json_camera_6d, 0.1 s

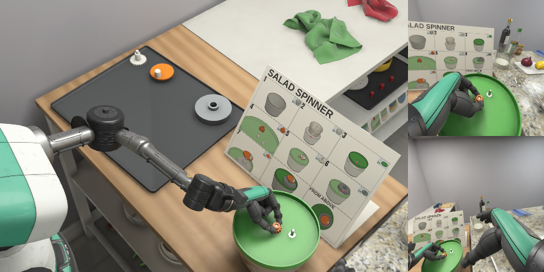R 181 243 837, 3 -19 98, 91 -40 -10, 96, tips 15 -12 123, 21 106 124, 4 106 125, -13 107 122, -28 104 102. L 167 207 1172, 54 78 32, -62 62 -48, 4, tips 18 -33 124, 16 -59 126, 6 -44 67, -10 -42 60, -21 -40 54. Base. Camera 2035, 1 -65 -76
{"right": {"position": [0.181, 0.243, 0.837], "rotation": [-0.408, -0.898, -0.167, 0.913, -0.395, -0.105], "gripper": 0.096, "thumb": [0.015, -0.012, 0.123], "index": [0.021, 0.106, 0.124], "middle": [0.004, 0.106, 0.125], "ring": [-0.013, 0.107, 0.122], "little": [-0.028, 0.104, 0.102]}, "left": {"position": [0.167, 0.207, 1.172], "rotation": [0.576, -0.061, -0.815, -0.615, 0.624, -0.482], "gripper": 0.004, "thumb": [0.018, -0.033, 0.124], "index": [0.016, -0.059, 0.126], "middle": [0.006, -0.044, 0.067], "ring": [-0.010, -0.042, 0.060], "little": [-0.021, -0.040, 0.054]}, "base": [0.000, 0.000, 0.000]}

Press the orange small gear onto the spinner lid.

{"right": {"position": [0.183, 0.243, 0.839], "rotation": [-0.407, -0.898, -0.167, 0.913, -0.394, -0.103], "gripper": 0.096, "thumb": [0.015, -0.012, 0.123], "index": [0.021, 0.106, 0.124], "middle": [0.004, 0.106, 0.125], "ring": [-0.013, 0.107, 0.122], "little": [-0.028, 0.104, 0.102]}, "left": {"position": [0.167, 0.217, 1.183], "rotation": [0.590, -0.052, -0.806, -0.615, 0.617, -0.491], "gripper": 0.000, "thumb": [0.015, -0.041, 0.122], "index": [0.017, -0.049, 0.123], "middle": [0.006, -0.045, 0.066], "ring": [-0.010, -0.043, 0.058], "little": [-0.021, -0.041, 0.053]}, "base": [0.000, 0.000, 0.000]}
